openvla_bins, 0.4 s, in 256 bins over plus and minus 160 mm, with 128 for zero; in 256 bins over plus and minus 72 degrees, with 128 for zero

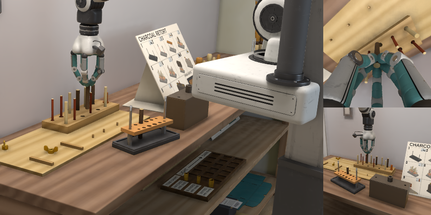R -233 -84 1702, -6 95 29, -90 -18 40, 8, tips 0 -12 146, 11 -4 147, 7 9 147, -7 10 147, -12 -4 147. Base. Camera 580, 6 -96 -29

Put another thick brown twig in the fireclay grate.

191 120 93 127 125 127 0 128 129 128 127 129 128 128 128 128 128 127 128 129 129 127 128 128 128
